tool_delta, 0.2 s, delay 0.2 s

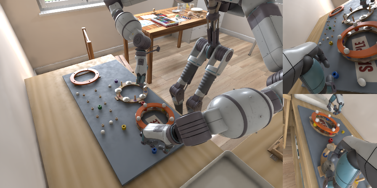R 0 621 832, -1 100 -2, -18 -2 -98, 18, tips 24 31 134, 26 84 136, 9 55 83. L 49 606 383, -2 100 1, 87 3 -50, 13, tips 24 -35 133, 26 -82 135, 9 -54 93. Base. Camera 1428, -1 64 76, 100 1 0

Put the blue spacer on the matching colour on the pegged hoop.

R500499507500500500485t499502499i501495498m500500500 L502499542500500500499t500500500i500501500m499500500 B500500500
